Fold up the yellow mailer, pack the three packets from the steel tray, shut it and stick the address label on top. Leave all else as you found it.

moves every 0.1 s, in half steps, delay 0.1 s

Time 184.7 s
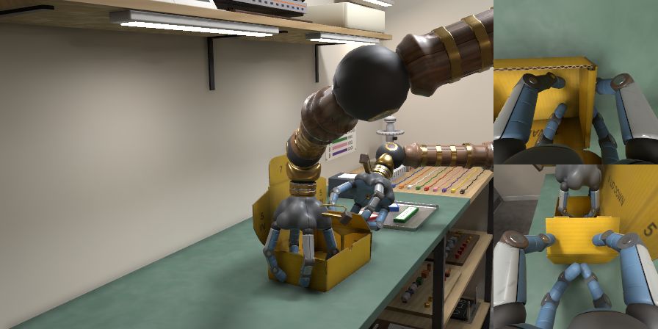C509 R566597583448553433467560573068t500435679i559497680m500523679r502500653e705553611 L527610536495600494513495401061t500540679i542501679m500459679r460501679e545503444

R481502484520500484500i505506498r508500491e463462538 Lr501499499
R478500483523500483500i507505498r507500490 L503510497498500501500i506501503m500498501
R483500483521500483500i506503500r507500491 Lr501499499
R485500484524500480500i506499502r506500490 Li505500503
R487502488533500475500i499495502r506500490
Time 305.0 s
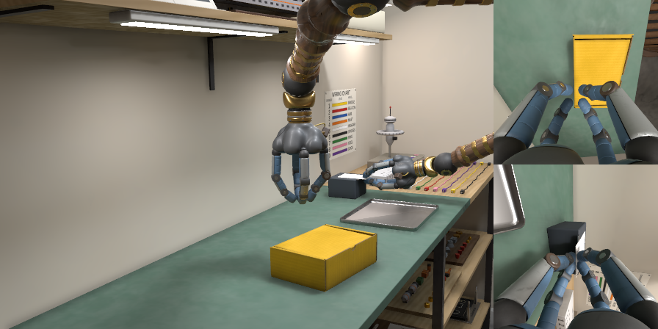C509 R612598739417524551523431569006t500490681i516501679m501515679r488501681e723528628 L531573568500600500600500505023t500521679i521499679m500479679r479500678e548463472

Rt500508496i492499496m499490496r509499494
Rt500509495i491500495m499490495r510499493
Ri491499495r511499493
Rt500509495i491499495m499489494r512499493
Rt500510495i491499495m499489494r512499493
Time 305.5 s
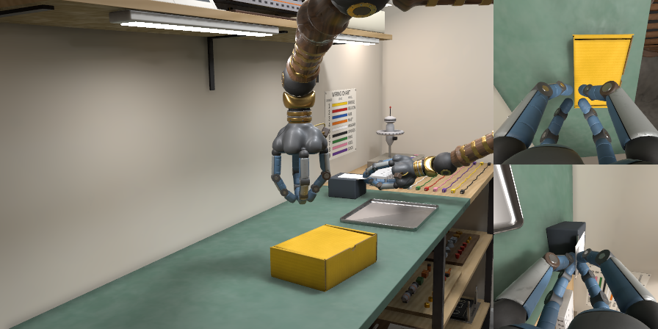C509 R612597739417524551523431569003t500491679i513501678m501513679r489501679e722528628 L531573568500600500600500505023t500521679i521499679m500479679r479500678e548462472

Rt500510494i490499494m499488493r513499492
hold
R508494493
Rm498488494
hold
hold
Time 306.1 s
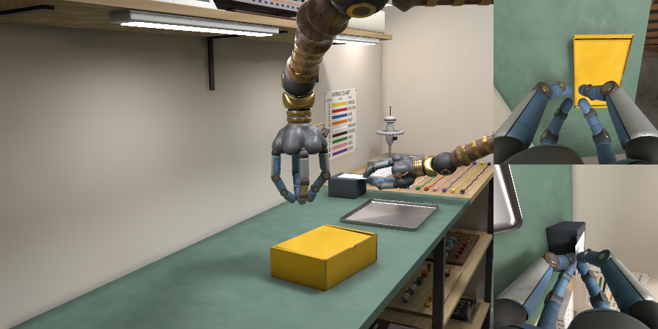C509 R612597739417524551523431569002t500491679i513501677m501512679r489501679e724528629 L531573568500600500600500505023t500521679i521499679m500479679r479500678e548462472

hold
R508496493
R514496491
R520496486
R535496478i491499495
R542494471500500500500i491498495m498488493
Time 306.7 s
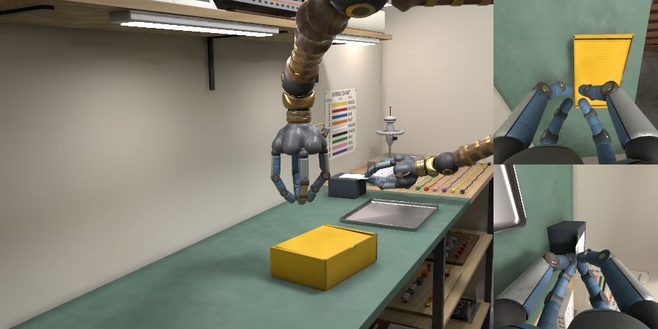C509 R614597738418524551523431569002t500491679i513501677m501513679r489502679e729529629 L531573568501600500600499505023t500521679i521499679m500479679r479500678e548462472

R551490466t500508496i492498496m498489494r512498494
R557482463t500507497i495498498m498492495r509498495
R560474460i494498497m498491495
R558456461t500509495i492499495m499490494r511499493
R544444459i491499495m499489494r513499493
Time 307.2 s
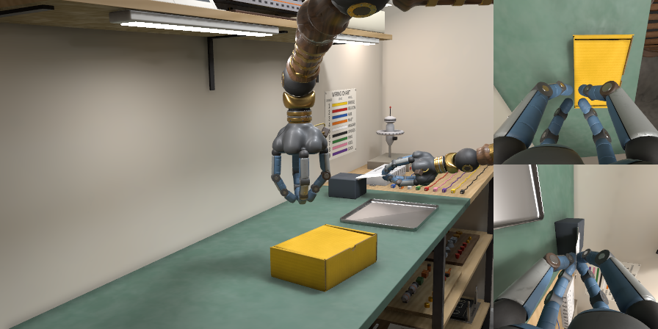C509 R630590728418524552523431569002t500491680i512501677m501512678r489501679e763537627 L531573568500600500600500505023t500521679i521499679m500479679r479500678e548463472

R514462435t500510494r513499492
R481486406500500500500i491499495
R468494394501502502500
R469492396501504502500
R471494396t500509495i492499496m499490494r512499493e491566426
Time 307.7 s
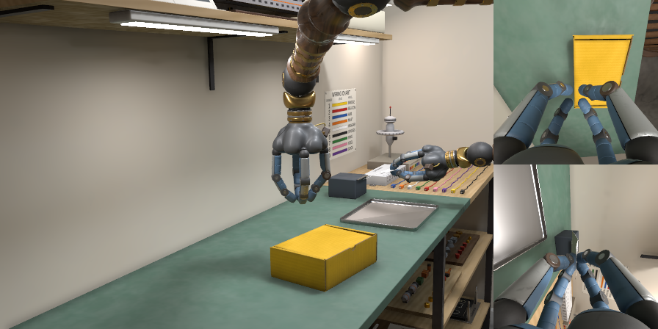C509 R628585704419524553524431569001t500491679i512501677m501512678r489501679e773551612 L531573568500600500600500505023t500521679i521499679m500479679r479500678e548463472

R473492395501502502500i491499495m499489494r513499493e487560426
R473492397501504502500e483558421
R476494409
R486496447
R498500484501500502500
